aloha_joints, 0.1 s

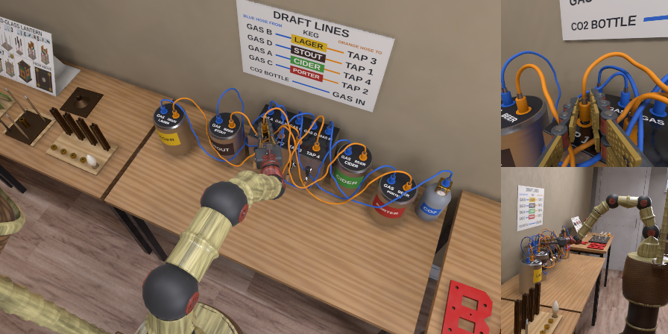R joints 3 22 59 67 141 57 19, 838 99 1017, 87 48 -12, 48 -87 2, 17. Torso joints 248. Base. Camera -8 -294 2242, 46 26 -85, 41 -91 -6
[0.060, 0.376, 1.038, 1.168, 2.458, 0.997, 0.324, 0.13, 0.248, 0.000, 0.000, 0.000]

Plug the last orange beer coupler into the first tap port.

[0.061, 0.395, 1.039, 1.165, 2.451, 0.983, 0.324, 0.00, 0.248, 0.000, 0.000, 0.000]
